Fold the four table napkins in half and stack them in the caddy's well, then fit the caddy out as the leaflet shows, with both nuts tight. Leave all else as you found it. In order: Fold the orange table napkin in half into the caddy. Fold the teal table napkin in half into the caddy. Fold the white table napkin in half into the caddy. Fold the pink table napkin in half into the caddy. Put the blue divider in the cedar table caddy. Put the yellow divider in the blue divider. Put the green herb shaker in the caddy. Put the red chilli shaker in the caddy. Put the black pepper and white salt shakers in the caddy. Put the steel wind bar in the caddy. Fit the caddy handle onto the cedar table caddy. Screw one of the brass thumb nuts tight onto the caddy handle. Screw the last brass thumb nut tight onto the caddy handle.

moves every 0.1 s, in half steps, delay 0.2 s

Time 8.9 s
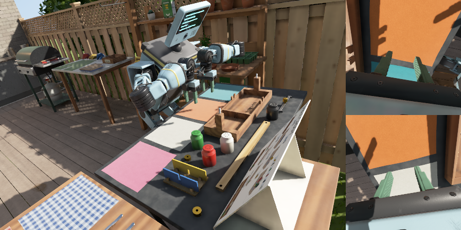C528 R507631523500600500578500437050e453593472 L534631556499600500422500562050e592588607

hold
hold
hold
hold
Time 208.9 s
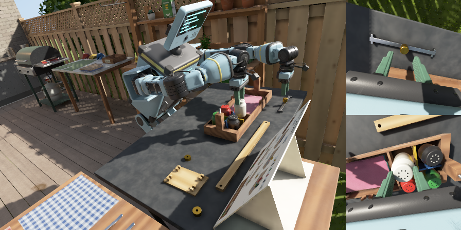C528 R562626485500600500437500422043e490581460 L633638521500600500438500422046e595590588

R500532500
R500522500 L500504500
R500512500
hold
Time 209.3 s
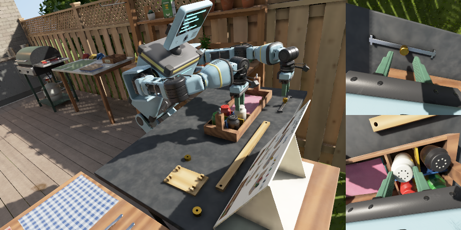C528 R562633485500600500437500422043e490584459 L633638520500600499438499422046e595590588

R500500500
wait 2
R500500500
R500504500
R500506500
R500506500
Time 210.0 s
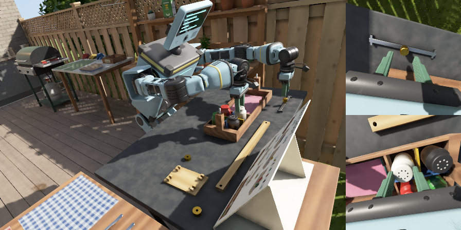C528 R562634485500600500437500422043e490585459 L633639520500600499438499422046e595590588

R500504500
R500504500
R500504500
R500506500
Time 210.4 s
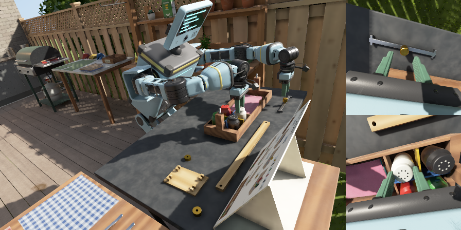C528 R562635485500600500437500422043e490585459 L633639520500600499438499422046e595590588

R500506500
R500498500
hold
hold
R500500500
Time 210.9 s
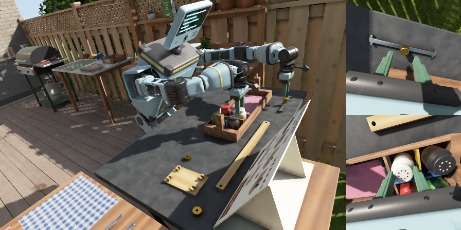C528 R562636485500600500437500422043e490585459 L633639520500600499438499422046e595590588

hold
hold
hold
R500500500500500500516
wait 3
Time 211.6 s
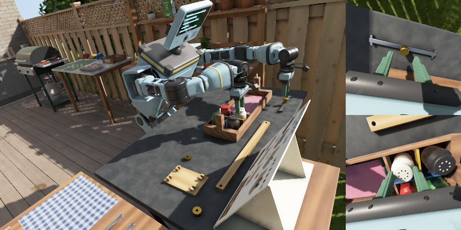C528 R562636485500600500437500422055e490586459 L633639520500600499438499422046e595590588

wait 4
R500498500
R500494500 L500502500
R500484500 L500504500
R498478499 L501506498
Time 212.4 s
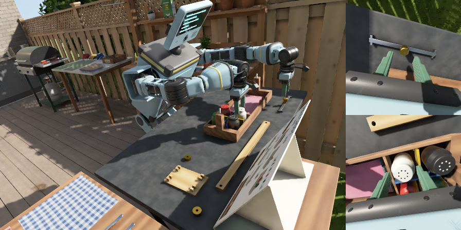C528 R562635485500600500437500422059e490585459 L633639520500600499438499422046e595591588

R499472496500496500500 L501508498
R501470490500492500500 L501508498
R501472482500486500500 L500508500
R500474471500478500500 L501508498
